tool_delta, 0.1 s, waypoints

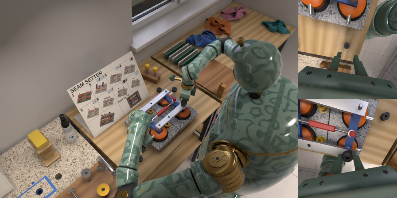R 204 973 798, 0 100 0, 30 0 95, 30. L -21 982 536, 0 100 0, 72 0 -70, 38. Base. Camera 1123, 2 77 64, 100 -2 0

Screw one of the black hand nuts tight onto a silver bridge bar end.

R501500499500500531487 L500500501500500500500 B500500499
